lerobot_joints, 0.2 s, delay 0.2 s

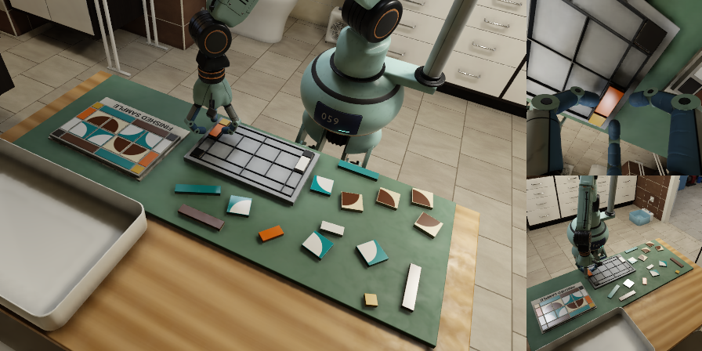R joints 33 27 109 10 39 51, 375 -249 885, -1 3 -100, -2 -100 -3, 45, tips 0 -31 132, 27 15 132, -26 15 133. Torso joints 260. Base. Camera 1032 128 1516, -65 -23 -72, -42 90 9
{"j1.pos": 32.9, "j2.pos": 27.2, "j3.pos": 108.7, "j4.pos": 9.6, "j5.pos": 38.6, "j6.pos": 50.8, "grip.pos": 32, "thumb_x.pos": 0.0, "thumb_y.pos": -30.7, "thumb_z.pos": 132.2, "index_x.pos": 26.6, "index_y.pos": 15.2, "index_z.pos": 132.4, "middle_x.pos": -26.1, "middle_y.pos": 15.2, "middle_z.pos": 132.7, "t1.pos": 259.8, "forward.pos": 0.0, "left.pos": 0.0, "turn_left.pos": 0.0}

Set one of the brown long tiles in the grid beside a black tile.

{"j1.pos": 33.0, "j2.pos": 26.4, "j3.pos": 108.5, "j4.pos": 9.4, "j5.pos": 39.6, "j6.pos": 51.0, "grip.pos": 32, "thumb_x.pos": 0.0, "thumb_y.pos": -31.1, "thumb_z.pos": 132.4, "index_x.pos": 25.9, "index_y.pos": 15.8, "index_z.pos": 132.3, "middle_x.pos": -26.3, "middle_y.pos": 15.9, "middle_z.pos": 132.6, "t1.pos": 259.8, "forward.pos": -0.1, "left.pos": 0.0, "turn_left.pos": 0.0}
